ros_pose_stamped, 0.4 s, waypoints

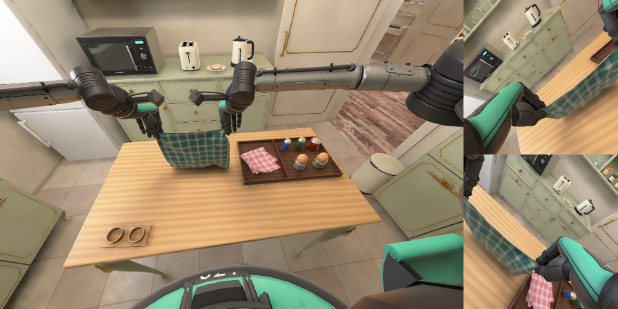R 504 -54 232, -3 0 -100, 99 13 -3, 0, tips 13 43 125, 24 48 125, 4 50 125, -12 47 122, -28 49 109. L 507 174 237, -2 0 -100, -99 15 2, 0, tips 15 -45 124, 22 -53 126, 4 -49 124, -13 -47 121, -27 -49 109. Base. Head -8 46. Camera 89 -11 566, 67 -10 -74, -14 -99 0
right_pose: {position: {x: 0.5041, y: -0.0541, z: 0.2321}, orientation: {x: -0.658, y: -0.753, z: 0.011, w: 0.009}}
right_gripper: {position: 0.0000}
right_thumb: {thumb_x: 0.0134, thumb_y: 0.0425, thumb_z: 0.1246}
right_index: {index_x: 0.0241, index_y: 0.0482, index_z: 0.1250}
right_middle: {middle_x: 0.0042, middle_y: 0.0499, middle_z: 0.1255}
right_ring: {ring_x: -0.0124, ring_y: 0.0467, ring_z: 0.1217}
right_little: {little_x: -0.0277, little_y: 0.0489, little_z: 0.1093}
left_pose: {position: {x: 0.5074, y: 0.1736, z: 0.2368}, orientation: {x: 0.651, y: -0.759, z: -0.008, w: 0.009}}
left_gripper: {position: 0.0000}
left_thumb: {thumb_x: 0.0146, thumb_y: -0.0449, thumb_z: 0.1243}
left_index: {index_x: 0.0221, index_y: -0.0526, index_z: 0.1263}
left_middle: {middle_x: 0.0044, middle_y: -0.0491, middle_z: 0.1245}
left_ring: {ring_x: -0.0127, ring_y: -0.0467, ring_z: 0.1214}
left_little: {little_x: -0.0271, little_y: -0.0487, little_z: 0.1094}
base: {forward: 0.0000, left: 0.0000, turn_left: 0.000}
head: {pan: -0.140, tilt: 0.804}

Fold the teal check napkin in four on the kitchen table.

right_pose: {position: {x: 0.4433, y: -0.0556, z: 0.1921}, orientation: {x: -0.657, y: -0.752, z: 0.041, w: 0.035}}
right_thumb: {thumb_x: 0.0170, thumb_y: 0.0642, thumb_z: 0.1158}
right_index: {index_x: 0.0200, index_y: 0.0370, index_z: 0.1209}
right_middle: {middle_x: 0.0040, middle_y: 0.0441, middle_z: 0.1228}
right_little: {little_x: -0.0276, little_y: 0.0489, little_z: 0.1093}
left_pose: {position: {x: 0.4466, y: 0.1720, z: 0.2068}, orientation: {x: 0.650, y: -0.758, z: -0.037, w: 0.033}}
left_thumb: {thumb_x: 0.0176, thumb_y: -0.0652, thumb_z: 0.1156}
left_index: {index_x: 0.0198, index_y: -0.0374, index_z: 0.1204}
left_middle: {middle_x: 0.0047, middle_y: -0.0446, middle_z: 0.1230}
left_little: {little_x: -0.0271, little_y: -0.0492, little_z: 0.1094}
base: {forward: 0.0003, left: 0.0004, turn_left: 0.000}
